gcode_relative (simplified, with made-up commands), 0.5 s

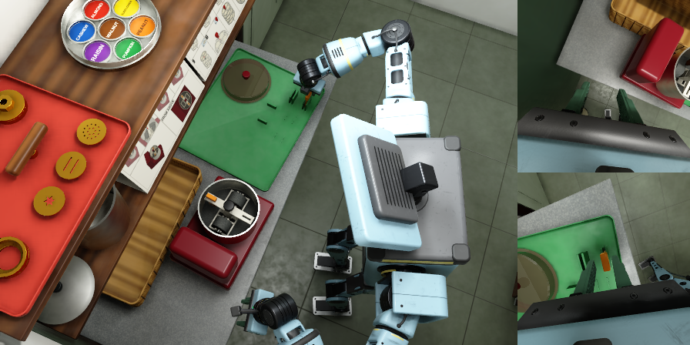R 250 -573 117, -11 -23 -97, -91 42 1, 30. L 432 301 320, 43 -5 -90, -13 -99 -1, 50. Base. Camera 417 470 1797, 0 -38 -93, -100 -7 3

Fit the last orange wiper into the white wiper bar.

T1 G91 G1 X-0.6 Y-0.3 Z-26.1
